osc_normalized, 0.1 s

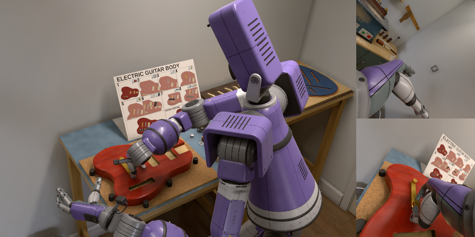R 471 91 65, 3 0 -100, 62 -79 2, 5, tips 17 33 106, 19 60 108, 6 45 63, -10 43 55. L 430 432 309, 72 -70 0, -69 -71 12, 96, tips 15 12 123, 21 -106 124, 4 -106 125, -13 -107 122. Base. Camera -185 1080 1181, 35 -74 -58, -89 -46 5

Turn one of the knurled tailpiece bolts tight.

[0.006, -0.003, 0.000, -0.007, 0.010, 0.001, 1.00, -0.001, -0.011, 0.005, -0.005, 0.011, 0.006, 0.000, 0.000, 0.000, 0.000, 0.000, 0.000, 0.000, 0.000, 0.000, 0.000, 0.000, 0.000, -1.00, 0.000, 0.000, 0.000, 0.000, 0.000, 0.000, 0.000, 0.000, 0.000, 0.000, 0.000, 0.000, 0.000, 0.000, 0.000]
